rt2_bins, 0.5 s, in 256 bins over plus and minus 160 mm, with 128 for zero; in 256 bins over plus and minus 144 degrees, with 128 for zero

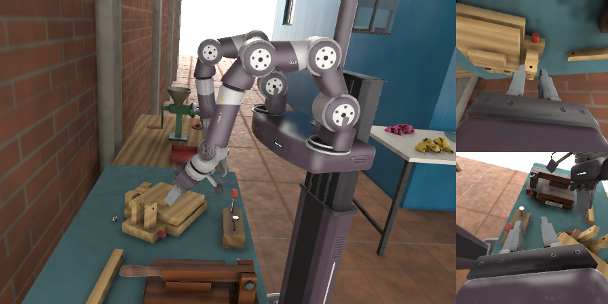R 290 -68 203, 10 87 -49, 96 4 26, 37. L 466 24 165, 39 -37 -84, 70 72 0, 29. Base. Camera 687 936 683, -37 -86 -35, -93 35 10

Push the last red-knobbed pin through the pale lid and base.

0 91 137 122 136 139 131 155 128 128 128 128 128 128 177 128 128 128
